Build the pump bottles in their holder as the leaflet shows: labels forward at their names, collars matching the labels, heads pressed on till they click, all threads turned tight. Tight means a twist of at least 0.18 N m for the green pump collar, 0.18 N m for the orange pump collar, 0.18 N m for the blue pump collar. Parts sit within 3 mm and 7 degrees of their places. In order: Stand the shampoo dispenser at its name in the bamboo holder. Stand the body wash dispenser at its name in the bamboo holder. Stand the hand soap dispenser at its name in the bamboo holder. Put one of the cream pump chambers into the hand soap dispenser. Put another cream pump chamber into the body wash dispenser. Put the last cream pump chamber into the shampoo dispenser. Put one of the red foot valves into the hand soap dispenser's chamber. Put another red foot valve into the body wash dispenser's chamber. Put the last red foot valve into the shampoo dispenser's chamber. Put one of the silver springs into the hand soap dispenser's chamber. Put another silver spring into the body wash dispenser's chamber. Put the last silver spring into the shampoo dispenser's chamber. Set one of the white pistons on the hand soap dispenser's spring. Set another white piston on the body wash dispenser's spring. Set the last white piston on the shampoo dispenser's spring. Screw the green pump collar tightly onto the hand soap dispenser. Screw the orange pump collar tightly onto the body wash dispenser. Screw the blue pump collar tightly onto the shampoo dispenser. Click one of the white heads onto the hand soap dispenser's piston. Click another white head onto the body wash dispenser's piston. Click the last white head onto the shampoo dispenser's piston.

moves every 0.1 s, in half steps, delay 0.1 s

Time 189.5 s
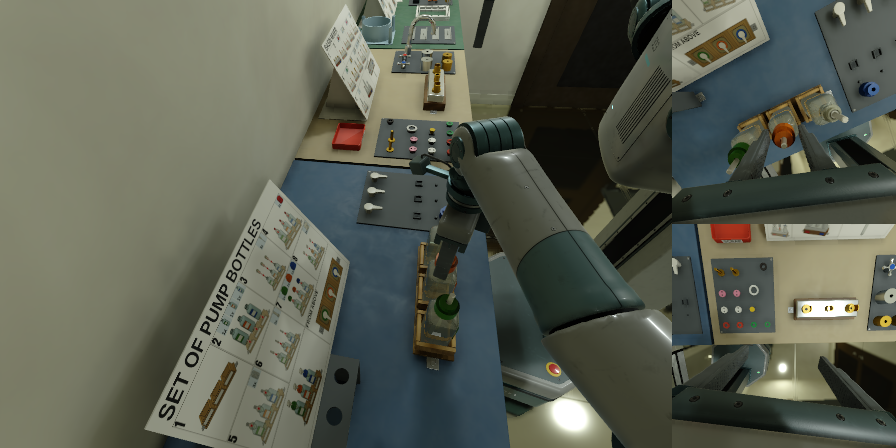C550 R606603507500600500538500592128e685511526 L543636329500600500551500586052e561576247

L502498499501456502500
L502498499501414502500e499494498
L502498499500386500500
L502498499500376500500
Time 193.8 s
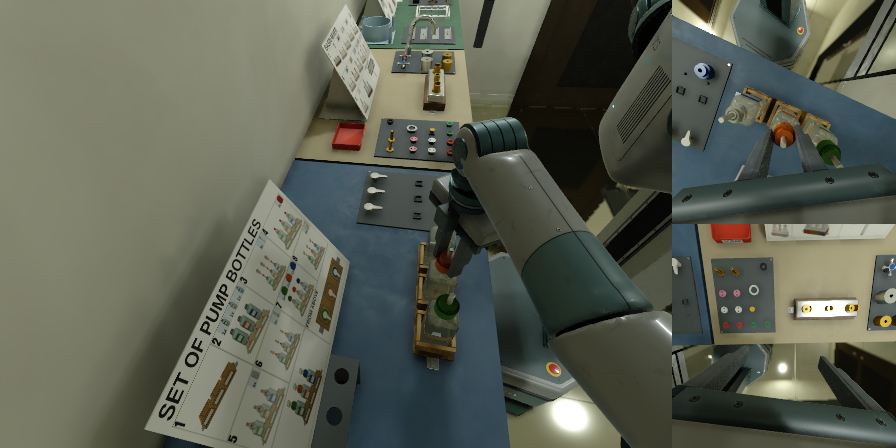C550 R606603507500600500538500592128e685511526 L543636329500600500513500401038e561576247

L500498500502628499500
L502500499502628499500
L502500501502628501500
L502500501502628501500
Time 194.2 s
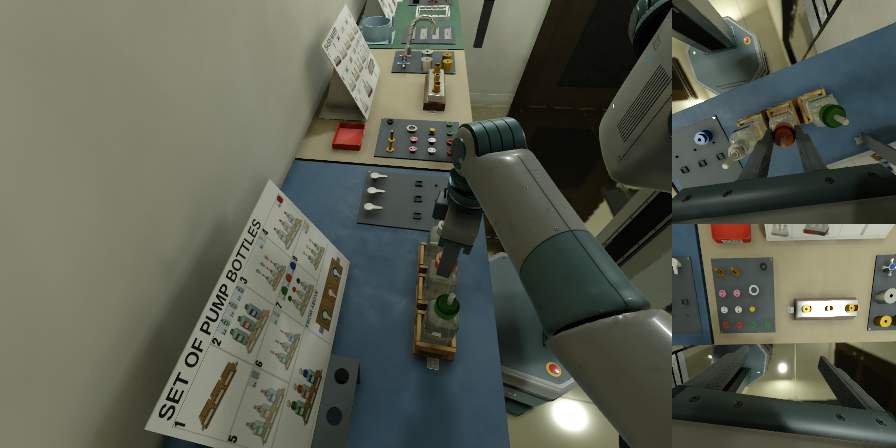C550 R606603507500600500538500592128e685511526 L543636329500600499448500415038e561575247

L502500501502628499500e499496498
L502500501502628499500
L502500501502628499500
L502500501502628499500
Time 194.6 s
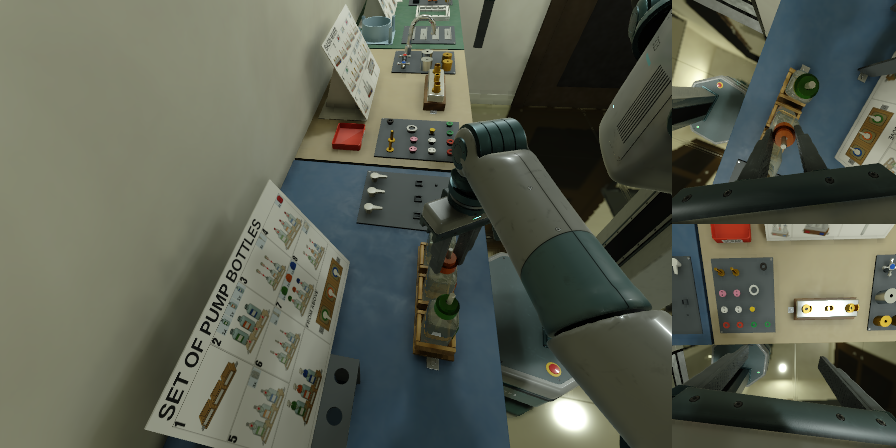C550 R606603507500600500538500592128e685511526 L543636329500600500401500486038e562575247

L502500501502628499500
L502500501500628500500
L502500501500628500500e498498501
L502500501500628500500
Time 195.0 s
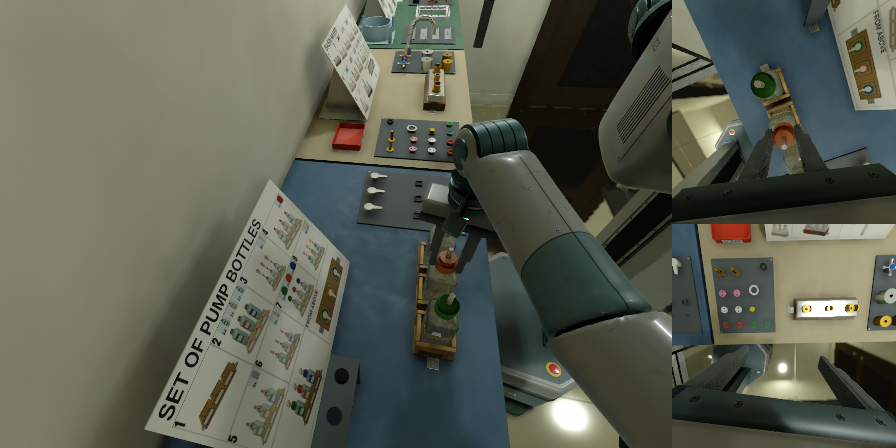C550 R606603507500600500538500592128e685511526 L543636329499600500420500560038e561576247

L502500499499628498500
L502500499499630498500
L502500499500630500500
L502500499500628500500
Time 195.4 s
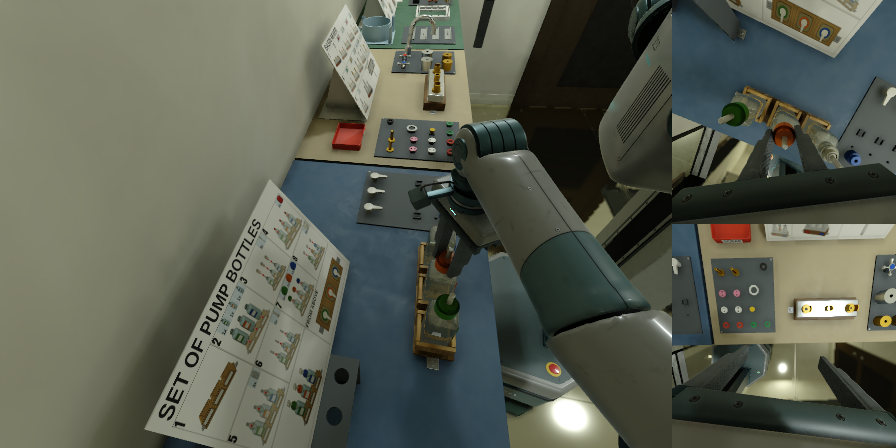C550 R606603507500600500538500592128e685511526 L543636329500600500477500597038e562576247

L502500499500620500500e499494498
L502500499500584500500
L502498499500544500500
hold
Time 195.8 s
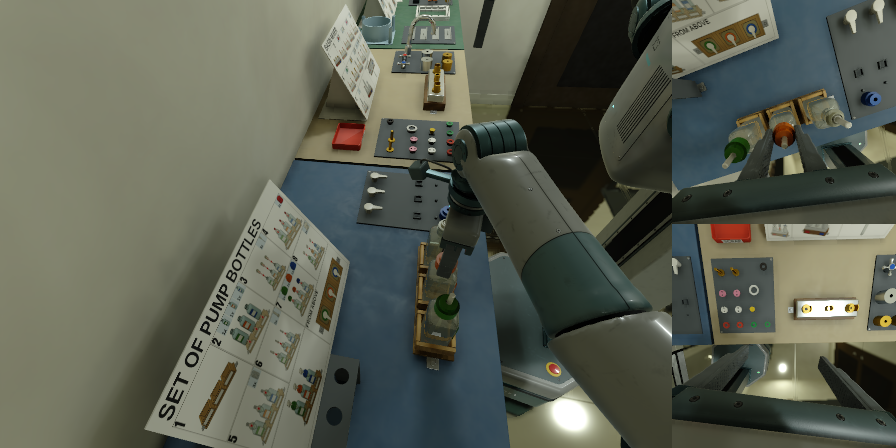C550 R606603507500600500538500592128e685511526 L543637329500600500546500589038e562575246

hold
hold
L502498499500500500514
hold
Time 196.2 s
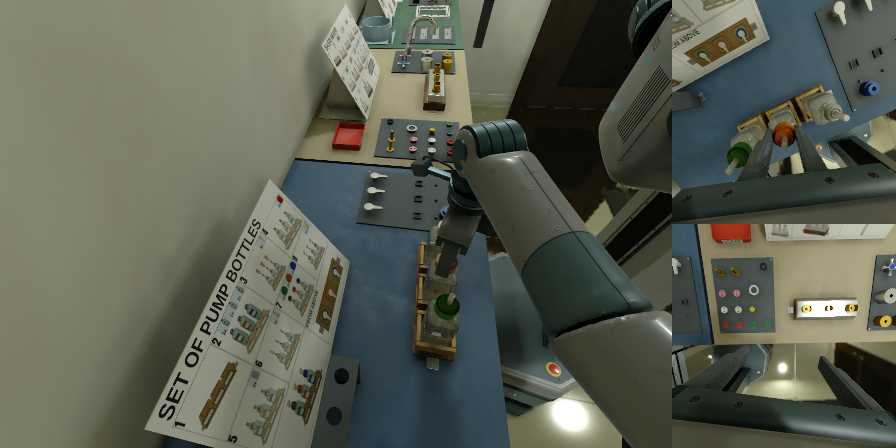C550 R606603507500600500538500592128e685511526 L543637329500600500551500586038e562575246

hold
hold
L502498499500492500500
L502498499500456500500
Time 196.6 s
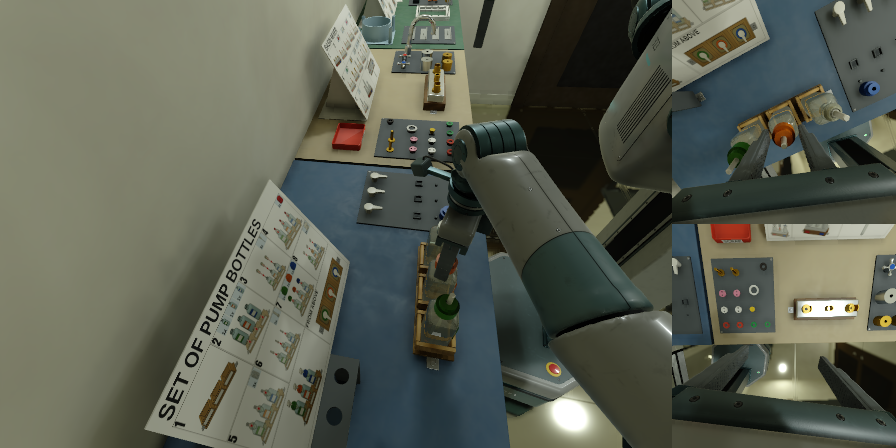C550 R606603507500600500538500592128e685511526 L543636329500600500551500586052e562575246

L502500499500414500500
L502500501500386500500
L502498501500376500500
L502498499500372500500
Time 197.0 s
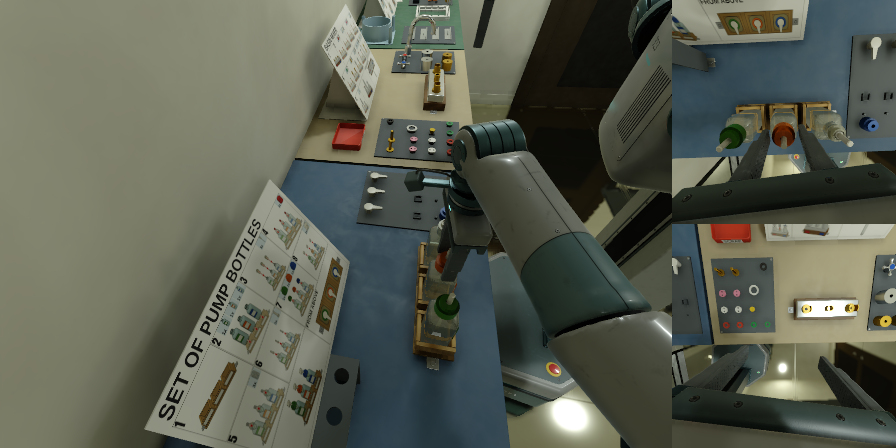C550 R606603507500600500538500592128e685511526 L543637329500600500503500600052e562576246

L502498499500372500500
L502498499500372500500
L502498499501372502500e498494501
L502498499501372502500
